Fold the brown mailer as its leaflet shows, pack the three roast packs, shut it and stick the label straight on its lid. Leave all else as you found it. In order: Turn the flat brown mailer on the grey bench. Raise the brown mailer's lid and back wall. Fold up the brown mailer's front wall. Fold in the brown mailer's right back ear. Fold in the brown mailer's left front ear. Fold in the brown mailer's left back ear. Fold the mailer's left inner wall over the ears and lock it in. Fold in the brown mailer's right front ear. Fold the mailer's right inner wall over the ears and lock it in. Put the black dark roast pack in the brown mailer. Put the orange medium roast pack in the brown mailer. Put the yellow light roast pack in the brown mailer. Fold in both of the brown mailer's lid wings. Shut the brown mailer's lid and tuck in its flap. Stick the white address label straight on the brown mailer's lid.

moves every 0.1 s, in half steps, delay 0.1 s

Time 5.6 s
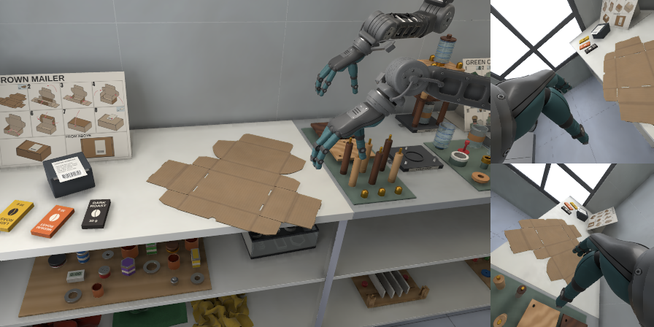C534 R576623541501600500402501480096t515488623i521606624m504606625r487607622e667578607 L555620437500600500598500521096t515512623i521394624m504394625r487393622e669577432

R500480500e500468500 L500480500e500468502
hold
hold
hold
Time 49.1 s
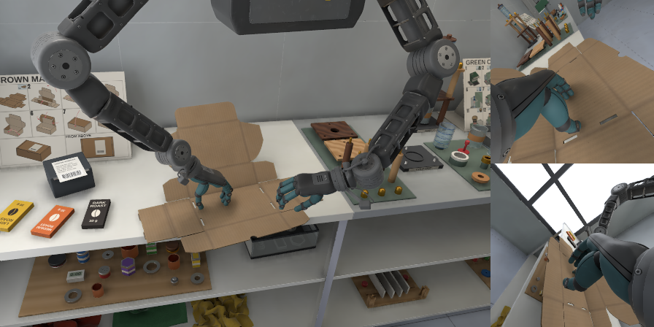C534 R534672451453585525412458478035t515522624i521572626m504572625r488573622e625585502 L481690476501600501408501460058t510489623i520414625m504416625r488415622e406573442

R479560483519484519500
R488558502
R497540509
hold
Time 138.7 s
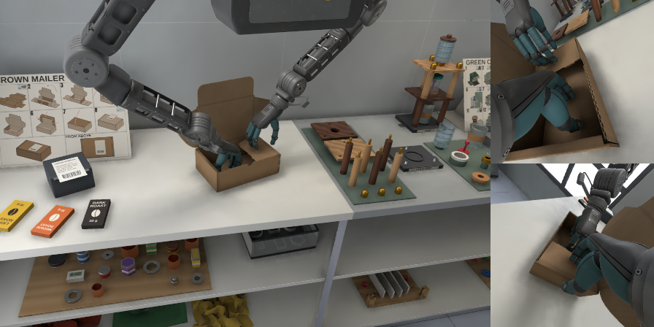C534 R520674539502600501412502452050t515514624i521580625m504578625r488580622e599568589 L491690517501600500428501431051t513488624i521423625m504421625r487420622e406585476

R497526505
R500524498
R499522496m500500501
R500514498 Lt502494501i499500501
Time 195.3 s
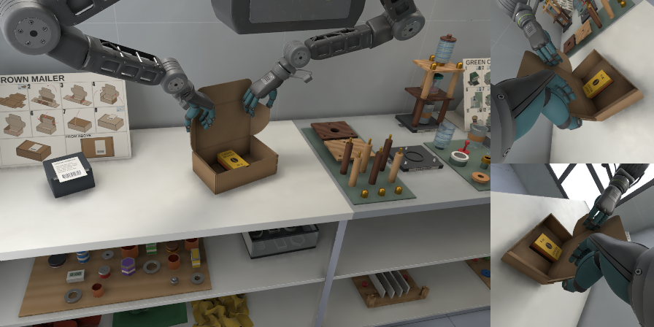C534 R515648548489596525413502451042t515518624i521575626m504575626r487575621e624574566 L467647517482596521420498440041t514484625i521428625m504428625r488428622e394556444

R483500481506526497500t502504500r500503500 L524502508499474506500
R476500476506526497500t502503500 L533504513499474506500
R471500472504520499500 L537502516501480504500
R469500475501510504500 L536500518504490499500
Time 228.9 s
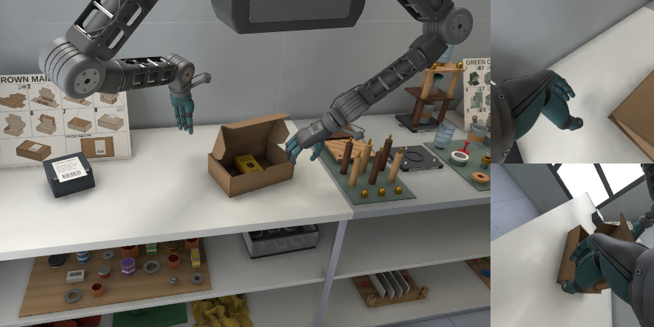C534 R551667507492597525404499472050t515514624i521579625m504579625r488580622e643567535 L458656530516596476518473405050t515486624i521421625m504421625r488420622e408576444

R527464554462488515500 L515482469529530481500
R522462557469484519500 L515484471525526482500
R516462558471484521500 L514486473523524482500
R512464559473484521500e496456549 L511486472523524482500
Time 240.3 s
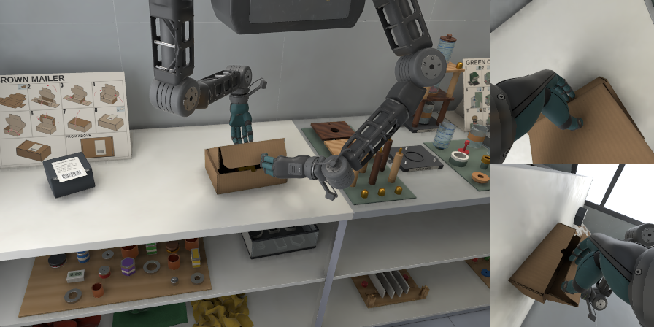C534 R529667498477530593403503475050t515514625i521579625m504579625r488580622e617589501 L506672538526564428522424439050t515486624i521421625m503420625r488420622e457605479

Rm501502501
hold
R499502504
R494504511500504500500 L500502502498502498500m500503500
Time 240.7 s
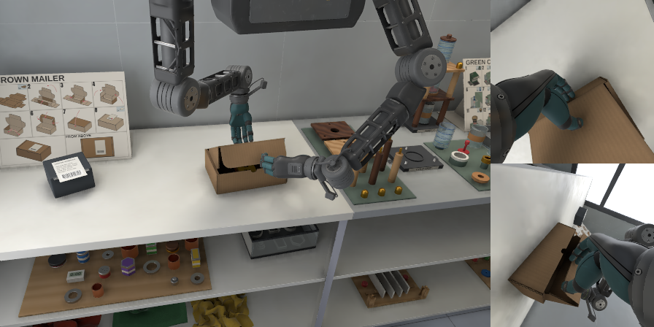C534 R529667498477530593403503475050t515514625i521579625m504579625r488580622e617589501 L506672538526564428522423440050t515486624i521421625m504420625r488420622e457605479

R489504518498508498500 L501502504498506498500
R486504525491508497500m500501502
R490502524483504495500
R495510519470500491500 L504502497502500502500
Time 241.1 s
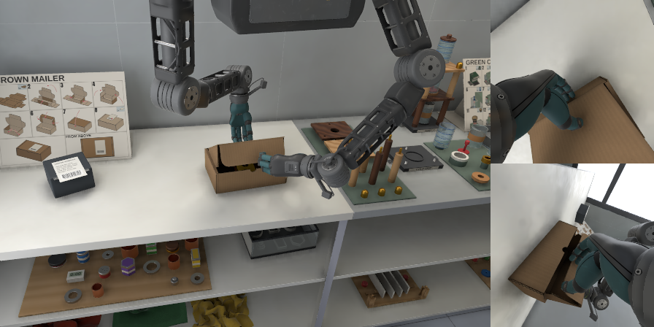C534 R527667501480532593402503478050t515514625i521580625m504579625r488580622e616590501 L506672539524563426520423440050t515486624i521421625m504420625r488420622e457605480

R496516513461500486500i499500500 L503500495504500501500
R499514506457500485500 L503500493509500503500
R498510502457500485500i501500500m500503501 L503500491515500506500
R502510500459502487500m500501499 L504500489519500507500
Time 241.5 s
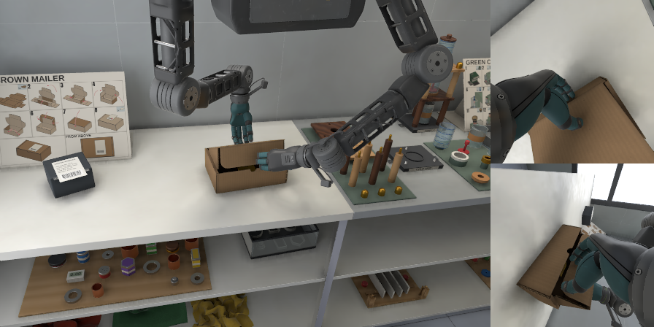C534 R526670503484555582403506477051t515514625i520580625m504580626r488579621e622587503 L506672539523566428521425438050t515486624i521421625m504420625r488420622e457605479

R502510498463502488500m500499499 L504500489521500507500
R501510496470502491500 L504500487521500507500m500504500
R503512493477500494500r499503501 L504500489521500507500i500501500
R503514493483500493500 L504500489524500508500
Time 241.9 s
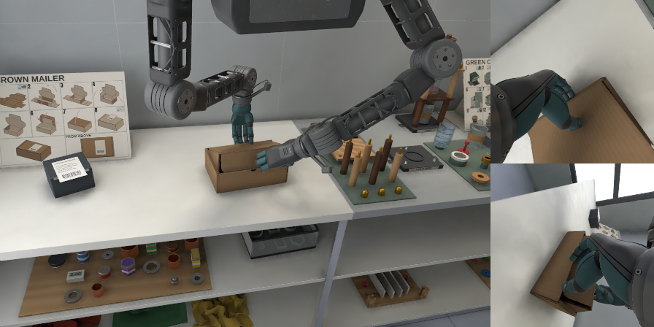C534 R527673501490576565403508475050t515514625i521580625m504580626r488578621e626583502 L507672538519578440525437426050t515485624i521420625m504420626r488420622e454604472

R503514493485500494500 L504500489524500508500
R499510496r498502500 L502500489517500505500m500503499
Lt500501500
L502502498
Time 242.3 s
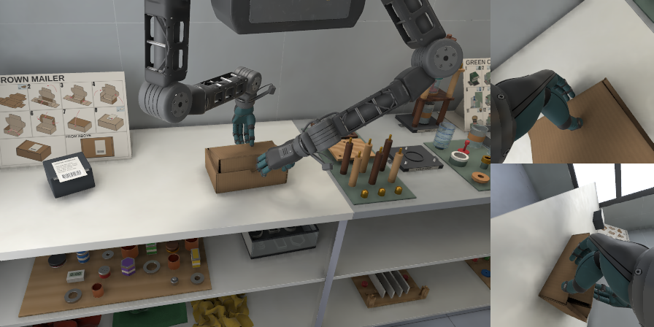C534 R528675499491581558404508474050t515514625i521580625m504580626r488580622e626583502 L507672537516585450527447419049t515485624i521421625m504422626r488420622e452604468

hold
R500502500t500505500i500495500m500495500r499496500 Lm500501500
R500504498r500495500 L503502495509502503500
R501508496t500503500i500499500m500499500r500495500 L503502495517502505500m501500500
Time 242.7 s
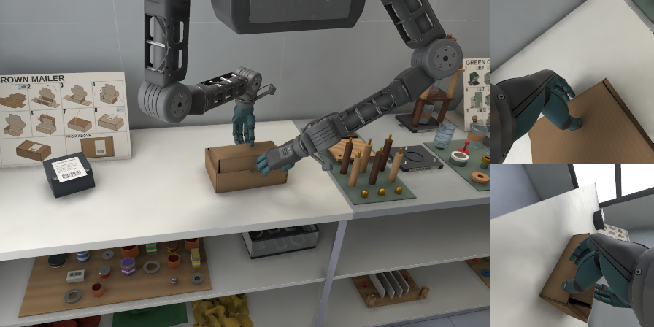C534 R528675499491581558404508474046t515517625i521577625m504577626r487579622e626583502 L507672537516586451527448419049t515486624i521421625m504423625r488420622e452604467

R503508493t500510498i500495499m500497499 L503502493521502507500m500499500
R502502489t501516497i500491499m500495499 L501502494524502508500m500498500
R500480486498500500500t501512498i500492499m500495499 L501502494522502509500
R495462483496500499500t500493501i500503500m500501500 L501502494521500507500
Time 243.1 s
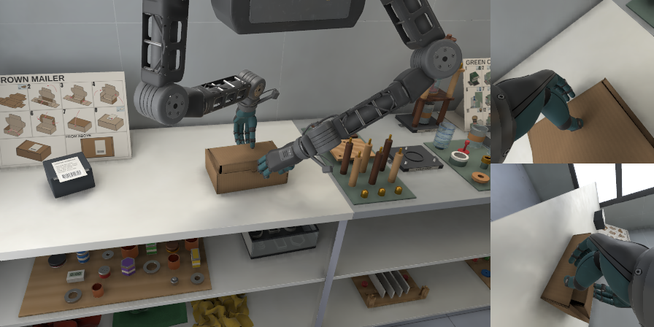C534 R528676498492581558404508475026t516529623i521569625m504572625r488575622e625583502 L507673536511592463528461412050t515487624i521421625m504422625r488420622e451603464

R480456501484498499500t499488502i500506501 L502502498519500505500t500499500
R464462524474498500500 L502502498515500504500
R453466544466496502500 L502502500511500502500t500498501
R451474547464496502500 L500500500509500503500
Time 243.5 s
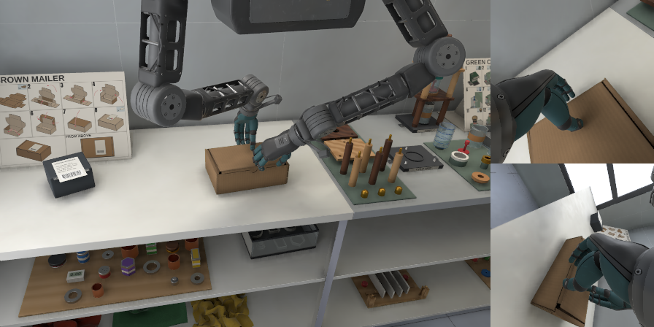C534 R523668499491588547404505473039t515520624i521574625m504574625r488575622e628582503 L507673536508596473529472409051t515487624i521421625m504421625r488420622e450602460

R444494544465496498500 L500498502502500502500t501497500
R443514536464498494500 L497492505498500498500
R453520524468498493500 L485472509
R472518515472500492500 L473452507504500499500t500501500e471494495
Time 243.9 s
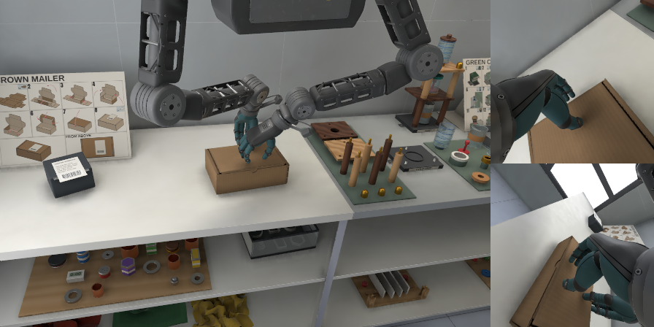C534 R512668507492597525404500470040t515519624i521574625m504574625r488575622e622590518 L507672536508596473529472408048t515484625i521421625m504421625r488420622e450602460

R489518506472500490500 L454434492507500503500
R495516505472500492500 L436430478511502504500
R499516504483500495500 L432438471518518509500
R502518502493500497500 L439454466525538516500
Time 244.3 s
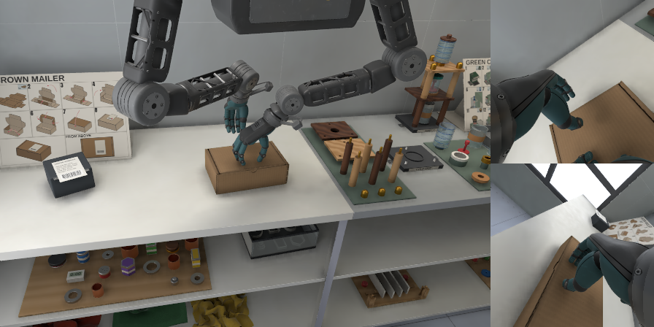C534 R509671508497600507405500470040t515519624i521574625m504574625r488575622e617594529 L496659535506598479528478407049t515485625i521421625m504421625r488420622e441599455

R504514499 L447468462530552521500
R506512501 L451478460533556525500
L450482458535558527500
L450482456533558527500
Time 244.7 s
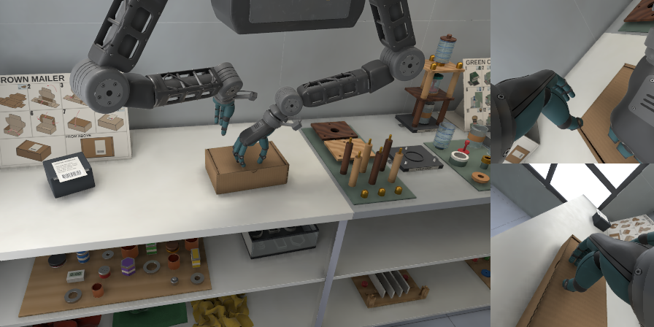C534 R510673508498600505405500470040t515519624i521574625m504574625r488575622e616594531 L485653528487599502494501400049t515485625i521421625m504421625r488420622e422588448

L448482458531558529500e413418488
L448484458531556529500
L449484460531556529500
L448486458529556530500
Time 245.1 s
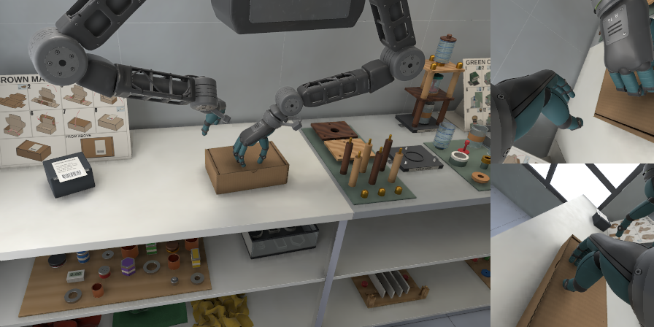C534 R510673508498600505404500470040t515520624i521575625m504574625r488575622e616594531 L474649521474591532454518413049t515485625i521421625m504421625r488420622e404572444

L446486458525556530500
L444488459524556533500
Rt501499501 L442490459524556533500
L440496457520552535500
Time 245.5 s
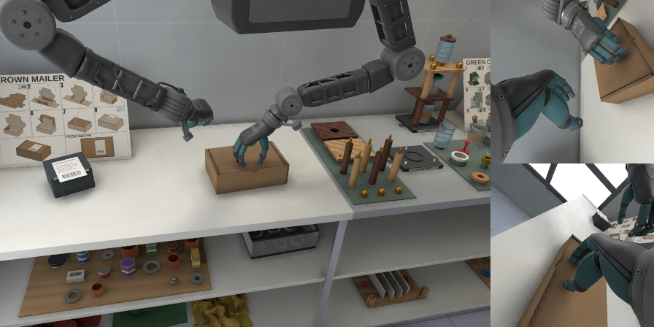C534 R510673508498600505404500470040t515520624i521575625m504574625r488575622e616594531 L461645512474575561417516446049t515485625i521421625m504421625r488420622e391551445

L431502453508538545500
L422510448499524557500
R506512501500500500500 L417516443494516562500
L415522441492514562500
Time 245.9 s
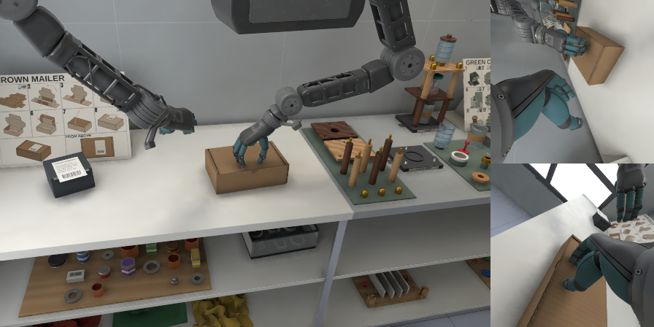C534 R510673508498600505404500470040t515520624i521575625m504574625r488575622e616594531 L446646502463562569407484466049t515485625i521421625m504421625r488420622e387540446

L415526439490514562500
L415526439488514563500
Ri500499500 L413526440486516563500
L413526442486518561500
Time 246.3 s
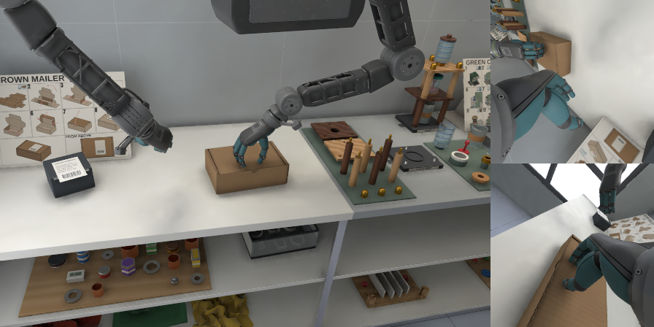C534 R510673508498600505404500470039t515520624i521575626m504574625r488575622e616594531 L430650492448550570418448476049t515485625i521421625m504421625r488420622e386537446

Rt501498500 L413526442486520561500
L413526440486520559500
L411526440486520559500
L411526440486522559500
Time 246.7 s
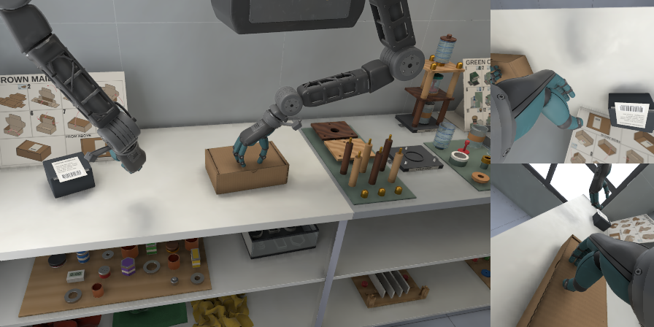C534 R510673508498600505404500470040t515520624i521575625m504574625r488575622e616594531 L411655480441532574445417492049t515485625i521421625m504421625r488420622e387538445

Rt502498501 L411526440485524557500
L411530444485524555500
L422546469487518543500
Ri500499499 L436562494489512528500
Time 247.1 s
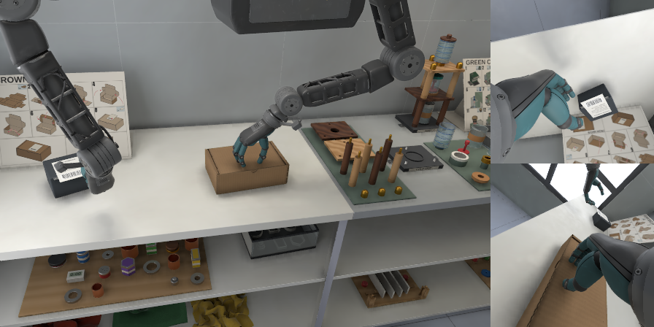C534 R510673508498600505405500470040t515520624i521574626m504574625r488575622e616594531 L393660468444517581482402508049t515485625i521421625m504421625r488420622e389542443

L456566517490506514500
L473556521492502503500
R504512499t501497500i500501500 L489532516
Ri500501501 L497512507
